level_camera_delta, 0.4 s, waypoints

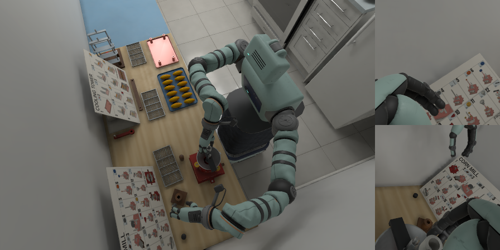R 67 762 213, 20 97 -15, -62 1 -79, 17, tips 13 23 105, 18 52 106, 3 53 105. L -40 707 -5, -32 91 28, 93 24 26, 32, tips 13 -17 104, 18 -61 105, 4 -62 106. Base. Camera 1047, -3 92 39, 100 3 0

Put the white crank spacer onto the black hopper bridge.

R500501485499503500485t499509498i500494498m500497499 L500500500500500500501t500501500 B500500500
